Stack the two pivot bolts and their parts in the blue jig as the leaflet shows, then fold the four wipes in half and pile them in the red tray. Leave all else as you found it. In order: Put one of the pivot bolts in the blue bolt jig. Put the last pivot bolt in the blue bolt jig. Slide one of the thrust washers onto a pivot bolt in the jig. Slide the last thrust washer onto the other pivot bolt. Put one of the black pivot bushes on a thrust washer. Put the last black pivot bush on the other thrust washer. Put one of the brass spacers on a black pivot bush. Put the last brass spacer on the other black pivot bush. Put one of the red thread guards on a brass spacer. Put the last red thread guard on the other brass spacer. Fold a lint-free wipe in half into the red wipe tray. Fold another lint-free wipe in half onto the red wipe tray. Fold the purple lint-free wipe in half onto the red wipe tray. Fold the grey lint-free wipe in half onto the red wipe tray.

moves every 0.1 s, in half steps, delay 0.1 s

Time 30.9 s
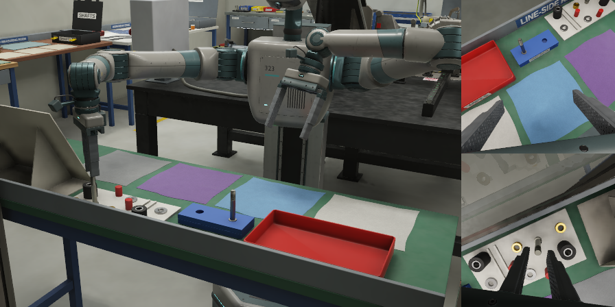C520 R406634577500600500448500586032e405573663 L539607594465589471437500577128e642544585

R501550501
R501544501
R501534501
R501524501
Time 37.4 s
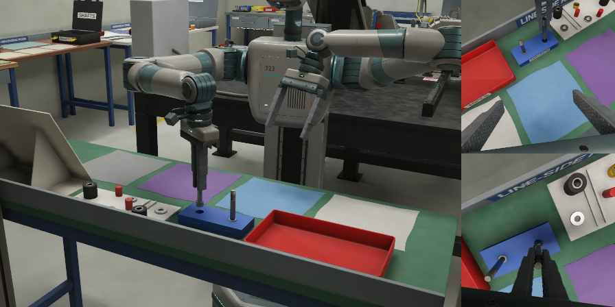C520 R481636562500600500448500585013e433573633 L539607594465589471437500577128e642544585

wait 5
R497498503
hold
hold
R500500503
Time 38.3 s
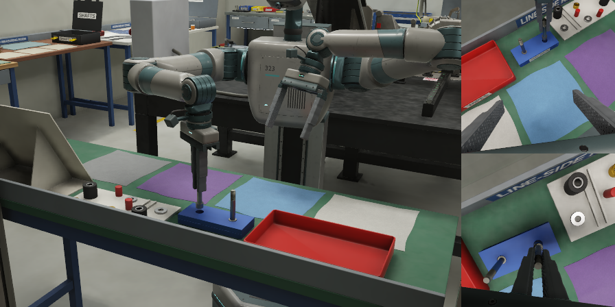C520 R481637562500600500448500585013e433574633 L539607594465589471437500577128e642544585

R500502503
R500506503
R500510503
R500512503
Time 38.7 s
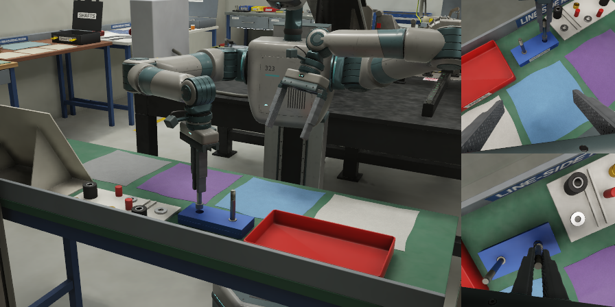C520 R480638562500600500448500585013e433574633 L539607594465589471437500577128e642544585

R500514503
R500514503
R500514503
R500514503
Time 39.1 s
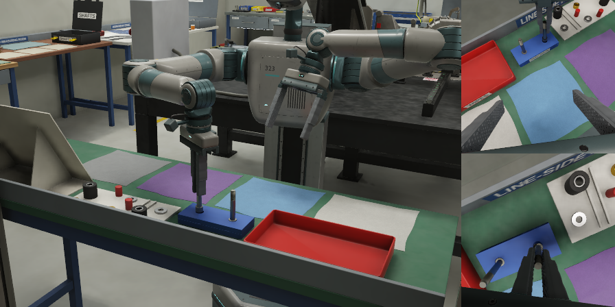C520 R480640562500600500448500585013e432576633 L539607594465589471437500577128e642544585

R500514503
R500512503
R500508503
R500504503
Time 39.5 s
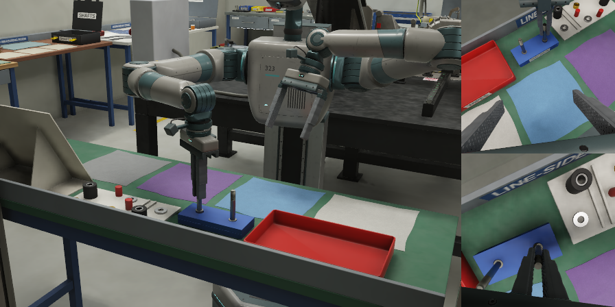C520 R480643562500600500448500585013e432577633 L539607594465589471437500577128e642544585

hold
hold
hold
R500498503500500500534
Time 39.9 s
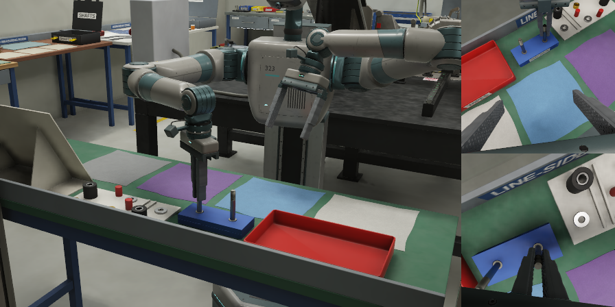C520 R481644562500600500448500585013e432578633 L539607594465589471437500577128e642544585

hold
hold
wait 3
R500488503
R500476503
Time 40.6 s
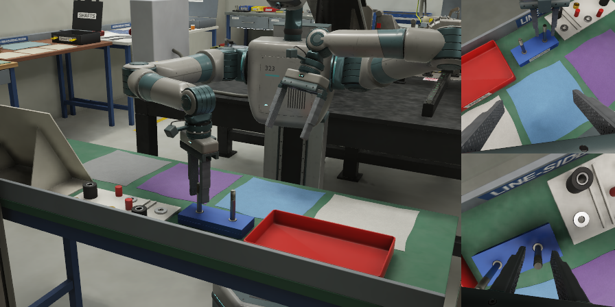C520 R480644563500600500448500585047e432578633 L539607594465589471437500577128e642544585

R500454503
R499436501
R491424506
R479422510e494454508
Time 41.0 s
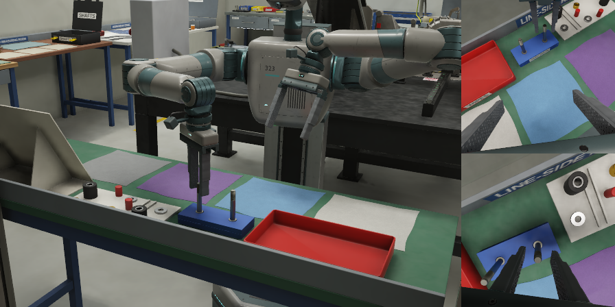C520 R480637563500600500448500585047e432575633 L539607594465589471437500577128e642544585

R456434518
R433452524
R411472532
R398486536
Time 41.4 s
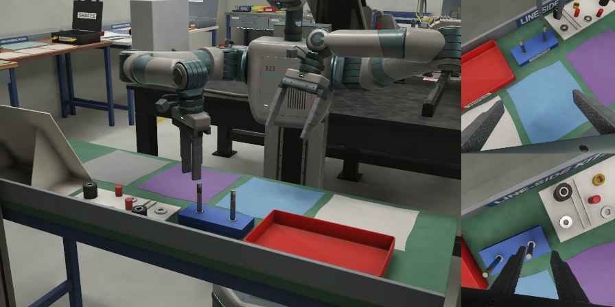C520 R474628565500600500448500585047e429569636 L539607594465589471437500577128e642544585

R398500536499500501500
R406514533
R426538528
R448562521
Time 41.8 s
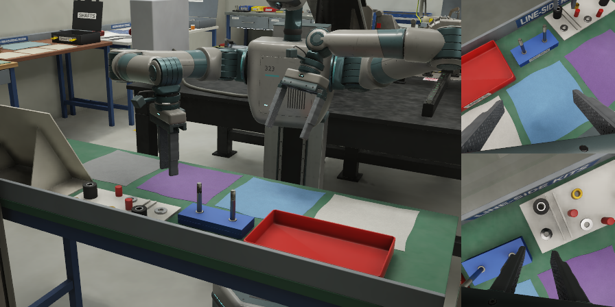C520 R458628570500600500448500585047e420569645 L539607594465589471437500577128e643544585

R470584513
R486598508
R496598504
R500592503
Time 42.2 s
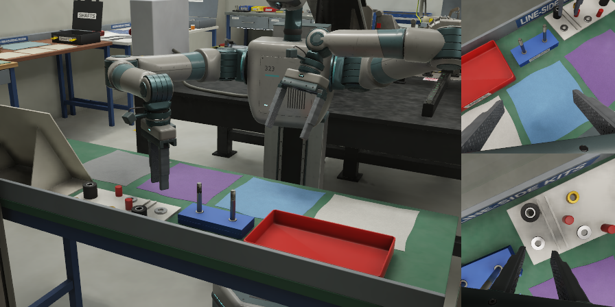C520 R453641572500600500448500585047e416575648 L539607594465589471437500577128e643544585

R500572503
R501550501
R500528503
hold
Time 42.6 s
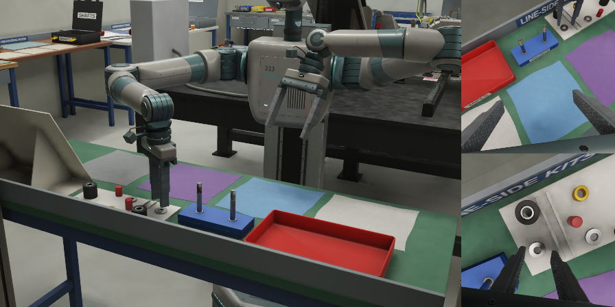C520 R453652572500600500448500585047e415582649 L539607594465589471437500577128e642544585

R501504501
hold
hold
hold
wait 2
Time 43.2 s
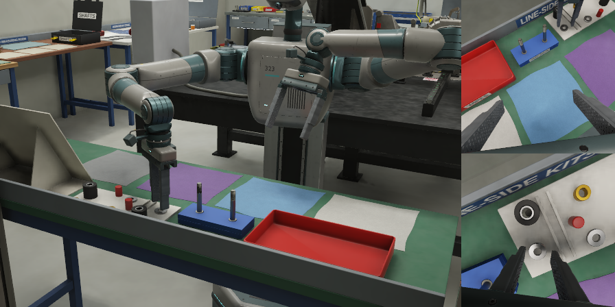C520 R453653572500600500448500585047e415583649 L539607594465589471437500577128e642544585

R501504501
R501510501
R501518501
R501522501501500499500
R501522501
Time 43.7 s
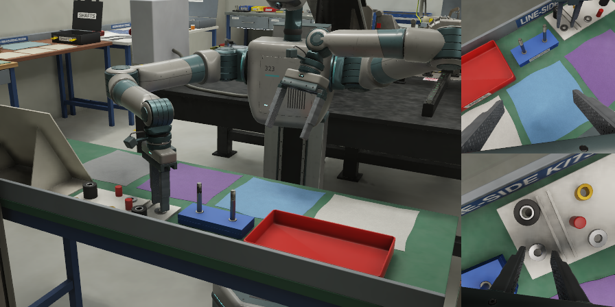C520 R453655572500600500448500585047e416584648 L539607594465589471437500577128e642544585

R501520501
hold
hold
hold
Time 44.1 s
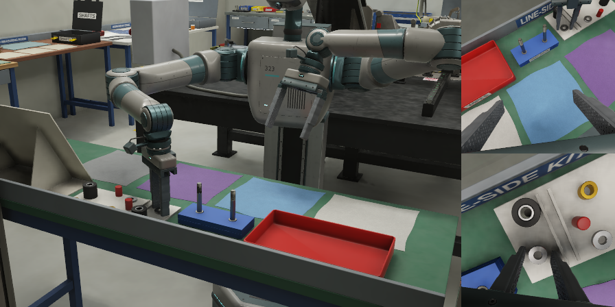C520 R453658572500600500448500585047e416585648 L539607594465589471437500577128e642544585

hold
R500498503500500500460
R500498503500500500460
R500498503500500500460
R501498501500500500490
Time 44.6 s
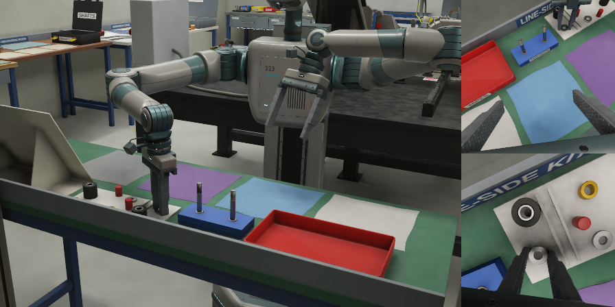C520 R453658572500600500448500585035e416586648 L539607594465589471437500577128e642544585

R501498501500500500490
R501498501500500500490
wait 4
R501492501
R501484501
R501468501
R500454503
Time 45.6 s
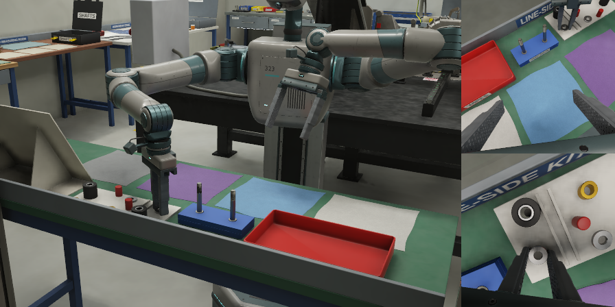C520 R453658571500600501448500585034e416585648 L539607594465589471437500577128e642544585

R500436503e501462496
R500422503
R501410501
R503402503
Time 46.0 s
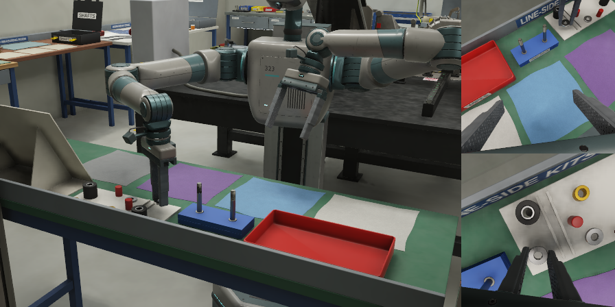C520 R453650572500600500448500585034e416580648 L539607594465589471437500577128e642544585

R503396503
R507396499
R520408494
R535426487
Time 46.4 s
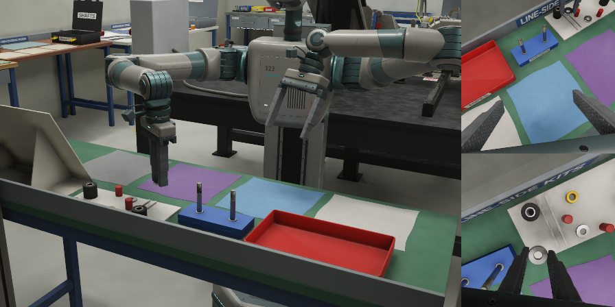C520 R453635571501600500448500585034e416573648 L539607594465589471437500577128e642544585

R557450481
R574470472
R589484465
R596492464499500501500
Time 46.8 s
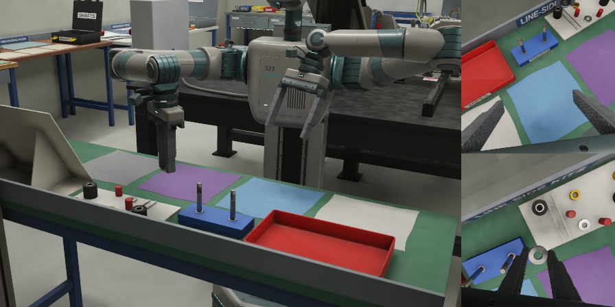C520 R460625569500600501448500585034e421568644 L539607594465589471437500577128e642544585

R601496462
R602496461
R602498461
R602498461
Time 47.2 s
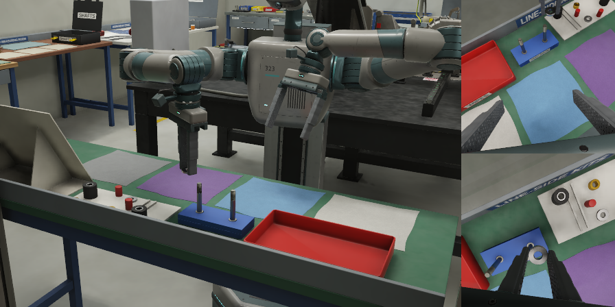C520 R475625563500600501448499585034e431567635 L539607594465589471437500577128e642544585

R601498462
R598498462
R592500465
R582502469
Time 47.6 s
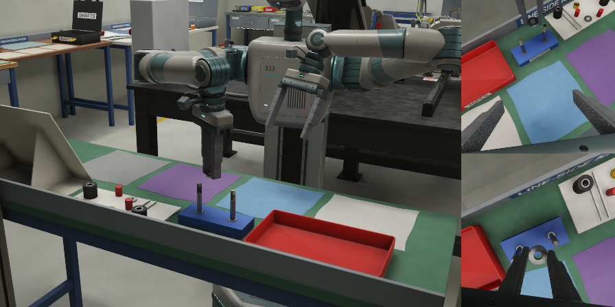C520 R491625556500600501448499585034e444566626 L539607594465589471437500577128e642544585

R562514478
R540524486
R520528494
R507524499
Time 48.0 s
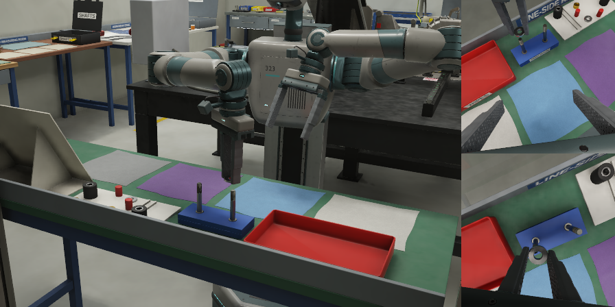C520 R502626552500600501448499585034e454567621 L540607594465589471437500577128e642544585

R501514501
hold
hold
hold
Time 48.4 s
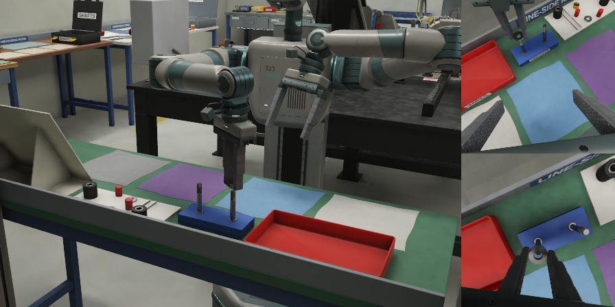C520 R503630551500600500448500585034e454569621 L539607594465589471437500577128e642544585

hold
R499502504
R499508504
R499512504
R500512503
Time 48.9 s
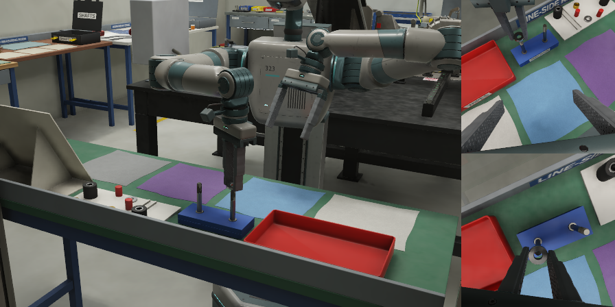C520 R503631551500600500448500585034e454569621 L540607594465589471437500577128e642544585

R500512503
R500512503
R500512503
R499512501
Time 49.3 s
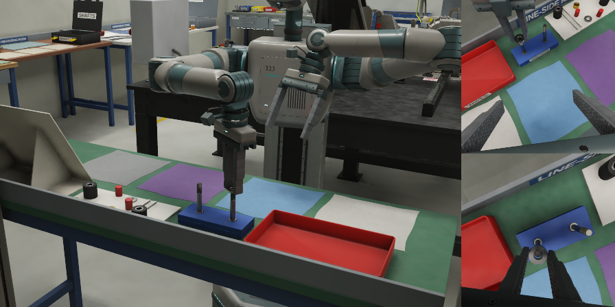C520 R503633551500600500448500585034e454571621 L540607594465589471437500577128e642544585

R499516501
R497520503
R499528504
R499532504
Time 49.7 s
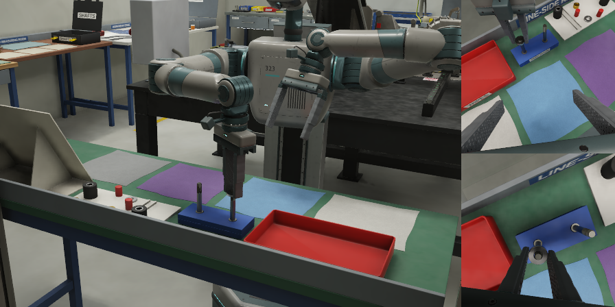C520 R503636551500600500448500585034e454572621 L540607594465589471437500577128e642544585

R500540503
R499544501
R499546501
R500548503
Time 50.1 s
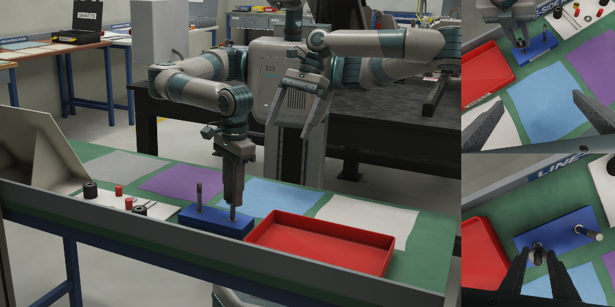C520 R503642551500600500448500585034e453576621 L540607594465589471437500577128e642544585

R500546503
R500542503
R500532503
R499524504
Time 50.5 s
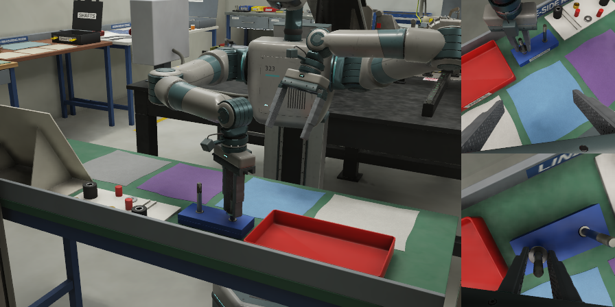C520 R503649551500600500448500585034e453580621 L539607594465589471437500577128e642544585

R499516501
R499510501
R499508501
hold
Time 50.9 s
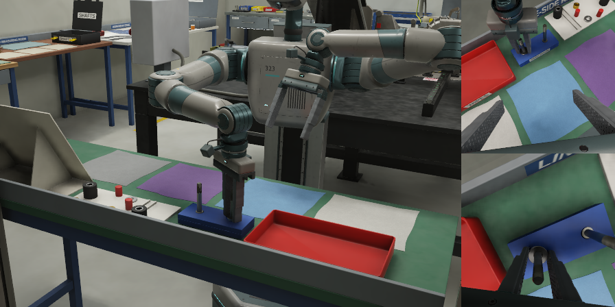C520 R503652551500600500448500585034e453582621 L539607594465589471437500577128e642544585

R500502503
hold
hold
hold
R500498503500500500512
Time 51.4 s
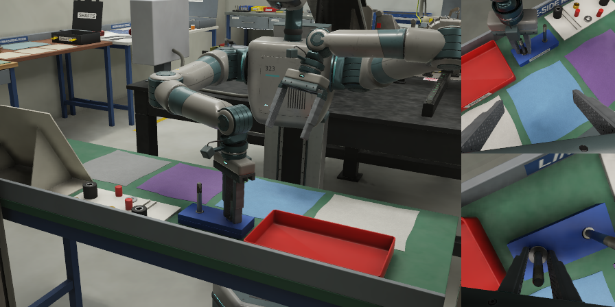C520 R503653551500600500448500585034e453582621 L539607594465589471437500577128e642544585

hold
hold
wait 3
R497494503
R497486503
